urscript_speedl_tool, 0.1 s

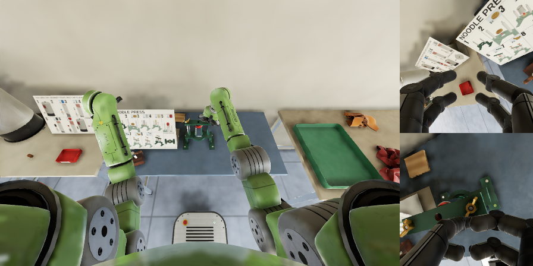R 50 626 534, -17 95 25, 92 24 -29, 0, tips 0 9 142, 18 12 108, -18 11 108, -18 -11 108. L -463 479 445, -55 70 45, 60 71 -38, 28, tips 18 22 147, 18 -22 147, -18 -22 147, -18 22 147. Base. Head 0 54. Camera 888, 0 81 58, 100 0 0

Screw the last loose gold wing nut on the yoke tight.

speedl(in_tool([0.019, -0.021, -0.086, 0.00, 0.00, 0.00]), a=5) # right
rq_move(255) # right
set_thumb([0.002, -0.012, 0.002]) # right
set_index([0.000, 0.000, 0.000]) # right
set_middle([0.000, 0.000, 0.000]) # right
set_ring([0.000, 0.000, 0.000]) # right
speedl(in_tool([0.000, 0.000, 0.000, 0.00, 0.00, 0.00]), a=5) # left
rq_move(200) # left
set_thumb([0.000, 0.000, 0.000]) # left
set_index([0.000, 0.000, 0.000]) # left
set_middle([0.000, 0.000, 0.000]) # left
set_ring([0.000, 0.000, 0.000]) # left
set_base([0.000, 0.000, 0.00])
set_head([0.00, 0.00])
